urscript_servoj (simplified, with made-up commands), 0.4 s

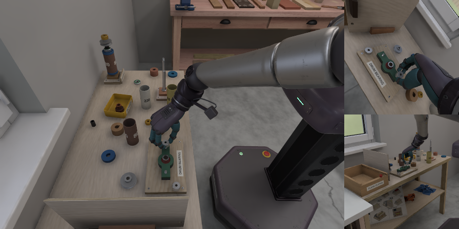R joints -54 75 -59 113 130 59 -107, 524 111 67, 0 0 -100, 87 49 0, 16, tips 15 31 124, 24 62 125, 6 62 125, -10 43 56, -22 41 51. Torso joints 648. Base. Camera 506 493 572, 0 -71 -70, -100 -1 2
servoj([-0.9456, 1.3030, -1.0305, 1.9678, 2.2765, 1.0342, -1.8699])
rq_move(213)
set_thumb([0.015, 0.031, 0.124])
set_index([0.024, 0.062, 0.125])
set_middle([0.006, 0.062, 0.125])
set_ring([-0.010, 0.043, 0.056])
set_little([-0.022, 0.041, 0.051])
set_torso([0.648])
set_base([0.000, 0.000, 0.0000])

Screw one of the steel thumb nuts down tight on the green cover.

servoj([-0.9440, 1.3118, -1.0228, 1.9670, 2.2898, 1.0349, -1.8767])
rq_move(251)
set_thumb([0.017, 0.048, 0.118])
set_index([0.022, 0.053, 0.122])
set_middle([0.006, 0.052, 0.121])
set_base([0.000, 0.000, 0.0001])
